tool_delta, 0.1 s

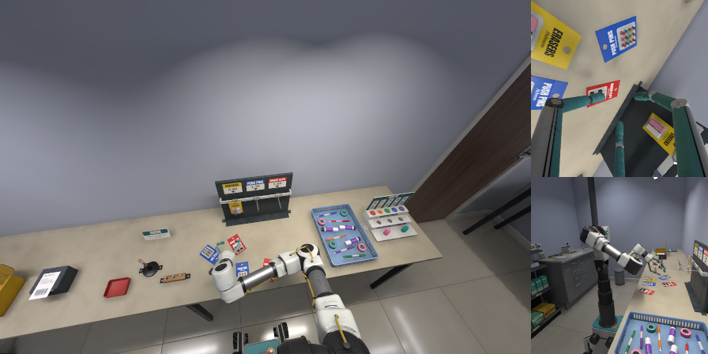R -194 994 443, -10 69 72, -8 -72 68, 64, tips 0 -39 199, 34 19 200, -33 19 199. Base. Camera 1101, 0 72 69, 100 0 0

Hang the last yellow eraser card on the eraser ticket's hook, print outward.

R523435461545500500501t500500500i500500500m499500500 B500500500
